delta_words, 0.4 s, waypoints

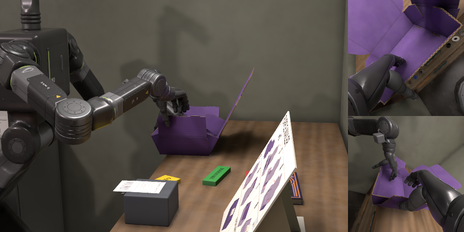R -14 409 1786, 16 92 34, 41 -38 83, 62, tips 15 7 124, 21 84 125, 4 84 125, -13 85 121, -27 84 111. L -27 524 1970, -10 99 5, -90 -11 41, 96, tips 15 12 123, 21 -104 125, 4 -108 125, -13 -107 122, -29 -104 102. Base. Camera 1398, 0 22 97, 100 2 0

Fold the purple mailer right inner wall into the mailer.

R right 31 up 2 away 62 tipnear 11 cw 2 tipleft 5 close 4t500505500i500499500m500501500r500500500l499503498 L left 2 down 6 away 1 tipleft 2t500499500i500499500m501503501r500500500
